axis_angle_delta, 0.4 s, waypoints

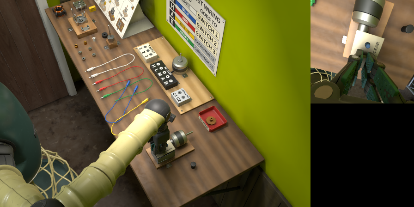R 659 -289 92, 0 0 -100, 19 -98 0, 9. Camera 473 -914 1246, 17 57 -80, 95 -31 -2

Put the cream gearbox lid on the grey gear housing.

position: -0.1 0.0 -1.1; rotation: -0.29 0.96 0.01 0.2; gripper: 0.0
